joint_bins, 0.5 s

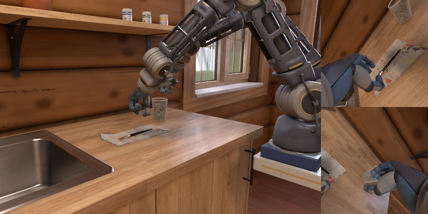R joints -30 33 20 85 -53 48 78, 689 236 153, 0 1 -100, 100 -3 0, 32, tips 12 17 104, 18 62 105, 4 62 106, -10 62 102. L joints 48 26 5 109 55 29 -91, 627 426 86, 1 0 -100, -100 3 -1, 16, tips 14 -20 90, 14 -59 91, 5 -36 62, -9 -34 55. Torso joints 534. Camera -30 964 292, 70 -68 -20, -70 -72 0

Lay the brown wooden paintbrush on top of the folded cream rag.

128 128 128 128 128 128 128 105 128 128 128 128 128 128 128 128 128 128 128 128 141 98 120 145 118 150 128 49 128 128 128 128 128 128 128 128 128 128 128 128 128
